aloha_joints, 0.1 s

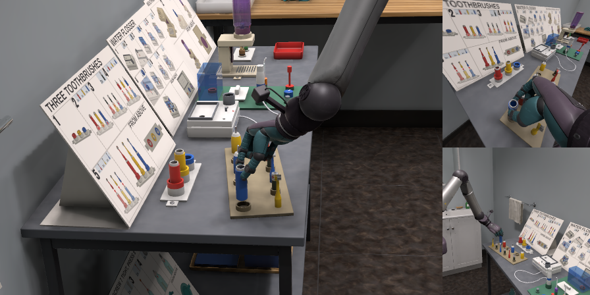R joints -5 46 11 103 89 -45 -1, 620 5 95, 51 8 -86, 16 -99 0, 10, tips 15 27 124, 16 61 126, 7 44 67, -9 40 59, -21 40 54. Torso joints 700. Base. Camera 817 1308 718, -11 -91 -40, -99 14 -5
[-0.082, 0.799, 0.184, 1.794, 1.560, -0.786, -0.017, 0.10, 0.015, 0.027, 0.124, 0.016, 0.061, 0.126, 0.007, 0.044, 0.067, -0.009, 0.040, 0.059, -0.021, 0.040, 0.054, 0.700, 0.000, 0.000, 0.000]

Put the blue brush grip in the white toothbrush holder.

[-0.009, 0.761, 0.187, 1.729, 1.646, -0.769, -0.171, 0.00, 0.016, 0.040, 0.121, 0.018, 0.049, 0.122, 0.007, 0.044, 0.065, -0.009, 0.041, 0.057, -0.021, 0.041, 0.052, 0.700, 0.000, 0.000, 0.000]
